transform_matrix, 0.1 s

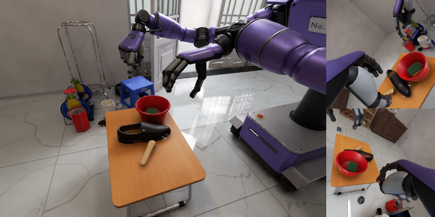R 1012 -563 491, 3 4 -100, 64 76 5, 0, tips 57 137 165, 50 192 212, 9 70 112, -17 66 103, -38 66 95. L 864 -145 542, 31 15 -94, -91 32 -26, 97, tips 26 -20 218, 37 -143 219, 7 -143 219, -22 -144 213, -48 -148 191. Camera 1161 460 902, -27 -77 -58, -95 31 3
right matrix: -0.765 0.643 0.034 1.012 0.644 0.764 0.040 -0.563 0.000 0.053 -0.999 0.491; gripper: 0.000; thumb: 0.057 0.137 0.165; index: 0.050 0.192 0.212; middle: 0.009 0.070 0.112; ring: -0.017 0.066 0.103; little: -0.038 0.066 0.095
left matrix: -0.259 -0.914 0.313 0.864 -0.937 0.317 0.149 -0.145 -0.235 -0.255 -0.938 0.542; gripper: 0.097; thumb: 0.026 -0.020 0.218; index: 0.037 -0.143 0.219; middle: 0.007 -0.143 0.219; ring: -0.022 -0.144 0.213; little: -0.048 -0.148 0.191

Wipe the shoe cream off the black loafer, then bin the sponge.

done
